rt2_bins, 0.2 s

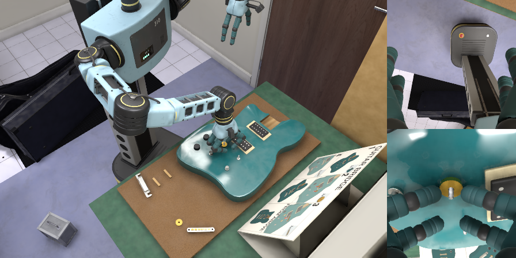R 511 -123 65, 22 -13 -97, 53 85 0, 17, tips 19 -17 109, 19 16 109, -19 16 109, -19 -16 109. L 350 217 300, 0 0 -100, 0 -100 0, 112, tips 19 66 131, 19 -66 131, -19 -66 131, -19 66 131. Base. Camera 765 -709 1016, -34 50 -80, 85 53 -3

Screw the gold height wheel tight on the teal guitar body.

0 128 127 128 128 128 125 230 128 132 128 128 124 128 128 124 128 128 131 128 128 128 128 128 128 128 0 128 128 128 128 128 128 128 128 128 128 128 128 128 128 128
